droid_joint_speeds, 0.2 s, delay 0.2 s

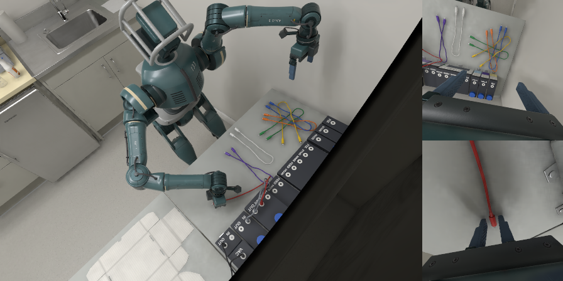R joints 76 40 -93 86 -103 90 -13, 482 -251 18, -11 -20 -97, 87 -48 0, 25. L joints 146 -17 136 80 35 84 143, 478 322 372, 0 0 -100, 0 100 0, 110. Torso joints 338. Base. Camera 842 -365 1039, -50 27 -82, 69 70 -19

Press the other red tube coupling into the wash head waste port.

[0.00, 0.00, 0.00, 0.00, 0.00, 0.00, 0.00, 0.77, 0.00, 0.00, 0.00, 0.00, 0.00, 0.00, 0.00, 0.00, -0.001, 0.000, 0.000, 0.00]
